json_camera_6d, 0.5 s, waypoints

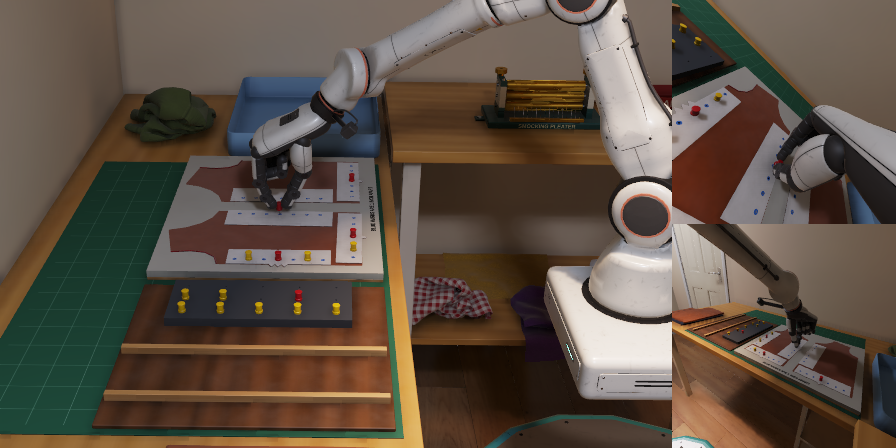R -106 -46 1698, -5 83 56, -100 -5 -3, 0, tips 21 54 176, 24 80 178, 10 64 89, -15 61 79, -31 60 72. Base. Camera 785, 1 -89 -46
{"arm": {"position": [-0.106, -0.046, 1.698], "rotation": [-0.005, 0.562, -0.827, -0.999, -0.047, -0.026], "gripper": 0.000, "thumb": [0.021, 0.054, 0.176], "index": [0.024, 0.080, 0.178], "middle": [0.010, 0.064, 0.089], "ring": [-0.015, 0.061, 0.079], "little": [-0.031, 0.060, 0.072]}, "base": [0.000, 0.000, 0.000]}

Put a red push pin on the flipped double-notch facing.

{"arm": {"position": [-0.106, -0.041, 1.700], "rotation": [-0.006, 0.555, -0.832, -0.999, -0.044, -0.021], "gripper": 0.000, "thumb": [0.023, 0.074, 0.169], "index": [0.027, 0.060, 0.170], "middle": [0.010, 0.064, 0.089], "ring": [-0.015, 0.061, 0.079], "little": [-0.030, 0.058, 0.073]}, "base": [0.000, 0.000, 0.000]}
